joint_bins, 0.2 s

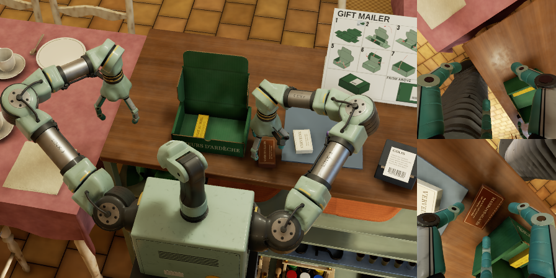R joints 112 30 -114 109 -101 86 130, 461 -129 56, 0 0 -100, -13 99 0, 89, tips 0 -53 147, 45 26 147, -45 26 147. L joints 137 54 -126 108 -97 104 12, 435 320 173, 0 -1 -100, 100 0 0, 99, tips 0 58 147, 50 -29 147, -50 -29 147. Torso joints 293. Base. Camera -684 -191 1555, 60 13 -79, 18 -98 -3

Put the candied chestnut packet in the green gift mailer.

121 127 126 128 122 123 133 161 128 128 128 128 128 128 128 128 128 128 128 128 128 128 128 128 179 128 128 128 128 128 128 128 128 128 128 128 128 128
